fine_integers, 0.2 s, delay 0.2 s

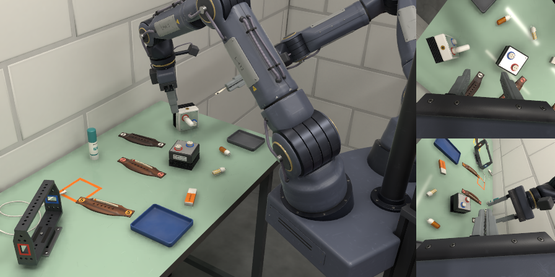R 470 111 213, 8 93 -37, 43 30 85, 2. L 559 244 153, -5 -20 -98, -90 43 -4, 58. Base. Camera -560 831 788, 73 -46 -51, -52 -85 2
46969,11130,21291,-6085,-23795,-16392,174,55898,24373,15335,15859,-25274,2116,5798,0,0,0

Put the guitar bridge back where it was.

47273,11267,21641,-9036,-21840,-14724,0,61311,28684,11546,12539,-28018,1099,5797,13,-2,-3
